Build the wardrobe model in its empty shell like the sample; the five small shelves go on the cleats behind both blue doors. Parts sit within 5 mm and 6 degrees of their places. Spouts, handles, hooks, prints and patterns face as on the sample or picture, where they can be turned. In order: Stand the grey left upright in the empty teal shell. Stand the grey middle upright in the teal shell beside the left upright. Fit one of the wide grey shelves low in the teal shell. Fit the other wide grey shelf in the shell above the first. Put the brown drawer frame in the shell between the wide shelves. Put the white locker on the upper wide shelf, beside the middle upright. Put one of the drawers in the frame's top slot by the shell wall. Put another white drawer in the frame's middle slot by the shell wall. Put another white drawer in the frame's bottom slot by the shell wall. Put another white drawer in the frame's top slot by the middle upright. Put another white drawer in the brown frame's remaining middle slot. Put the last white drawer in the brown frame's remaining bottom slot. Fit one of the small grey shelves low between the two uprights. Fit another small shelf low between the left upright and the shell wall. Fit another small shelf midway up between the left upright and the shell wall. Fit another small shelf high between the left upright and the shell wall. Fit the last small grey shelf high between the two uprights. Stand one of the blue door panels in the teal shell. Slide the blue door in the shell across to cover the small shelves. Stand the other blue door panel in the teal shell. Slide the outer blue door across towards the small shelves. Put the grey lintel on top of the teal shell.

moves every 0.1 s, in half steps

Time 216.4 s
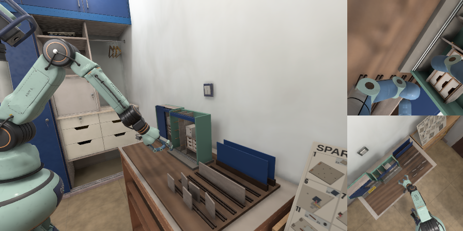C512 R476585441550581529571442540050t500510629i539522647m461522646e391467415

R475492487t500499502
R491498496
hold
Rt500501498
hold
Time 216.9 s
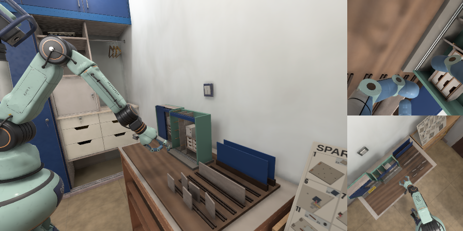C512 R473584440550582529571442541050t500510630i539522647m461522646e389465414

B501498500
Rt500500498 B503495500
B506491500
B509486500
B511482500
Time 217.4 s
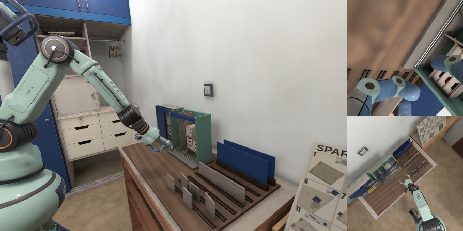C512 R478584438550582529571442541050t500510627i539522647m461522646e393465412

B512479500
Rt500500501 B514476500
B516473500
B518470500
Rt500500501 B520468500
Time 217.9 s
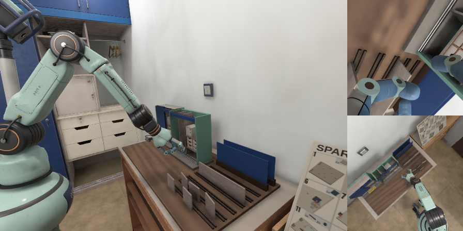C512 R493584430550582529571442541050t500510628i539522647m461522646e407465405

Rt500500501 B521465500
Rt500500502 B521464500
Rt500499502 B522463500
Rt500499502 B523462500
B523462500
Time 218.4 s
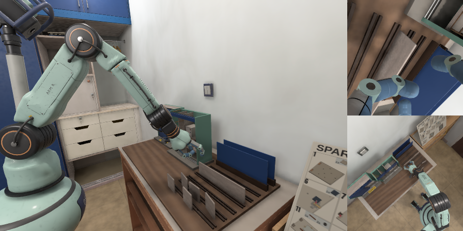C512 R513584418550582529571442541050t500509631i539522647m461522646e427465394

Rt500501498 B523462500
Rt500501498 B523462500
B522463500
Rt500500498 B521465500
B520466499
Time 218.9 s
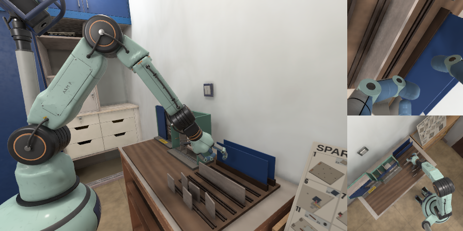C512 R534584407550582529571442541050t500510628i539522647m461522646e448465382

Rt500500499 B519468499
B518471500
B516474500
B514477500
B512480500
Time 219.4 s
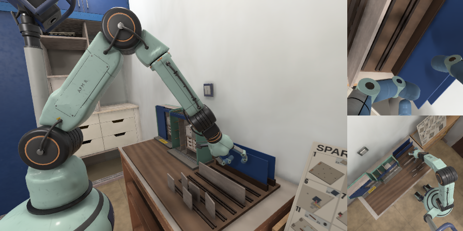C512 R549584399550582529571442541050t500510628i539522647m461522646e464465374

Rt500500501 B510484500
B508487500
Rt500500501 B505491500
Rt500500501 B503495500
Rt500499502
